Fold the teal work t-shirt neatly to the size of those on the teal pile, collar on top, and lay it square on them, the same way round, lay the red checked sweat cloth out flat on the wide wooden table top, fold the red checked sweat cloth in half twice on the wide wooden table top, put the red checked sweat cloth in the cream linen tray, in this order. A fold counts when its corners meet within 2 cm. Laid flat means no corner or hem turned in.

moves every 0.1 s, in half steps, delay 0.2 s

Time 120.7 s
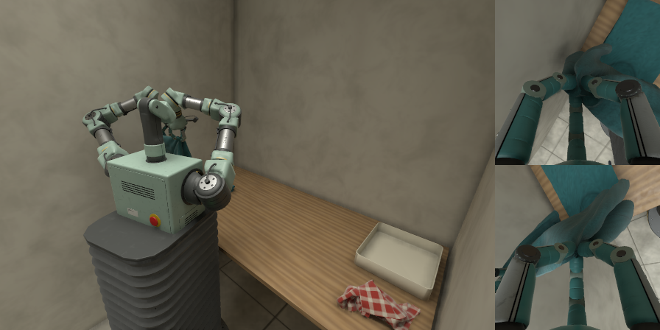C521 R416576541496589546468542415003t500489643i507504642m491503643e485539493 L375577582496589546598495520004t500512644i509497644m493493643e321554526

E561495
E591492
L501496497 E606490
E599491
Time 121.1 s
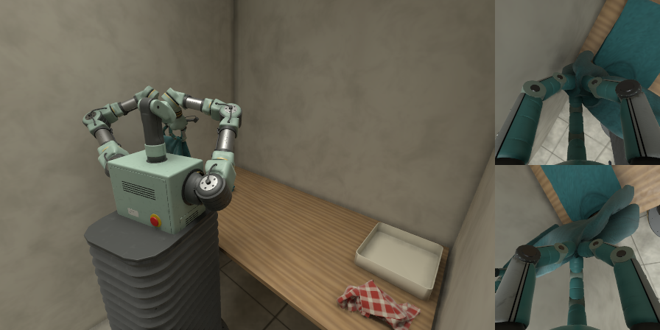C521 R417576541496589546468542415003t500489643i507504642m491503643e484539493 L375577581496589546598495520004t500512644i509497644m493493643e321554526

R503496496 E571493
hold
hold
hold
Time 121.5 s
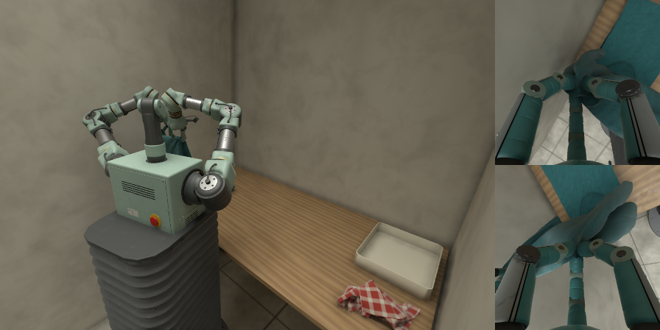C521 R417576541496589546468542415003t500489643i507504642m491503643e485539493 L375577582496589546598495520004t500512644i509497644m493493643e321554526

hold
hold
hold
hold
